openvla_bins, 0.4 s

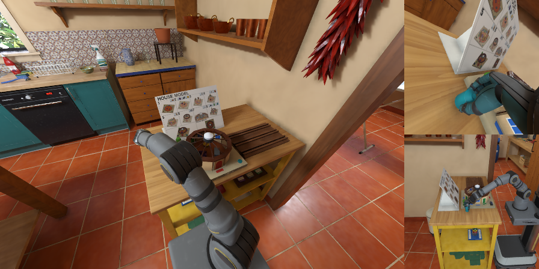R -201 88 773, 1 74 67, 57 -56 60, 28, tips 13 20 106, 18 62 106, 3 61 107. Base. Camera 614, 0 -76 -65

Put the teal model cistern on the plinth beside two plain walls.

169 98 76 127 102 106 42 128 128 128 128 128 128 128 128 128 128 128 128
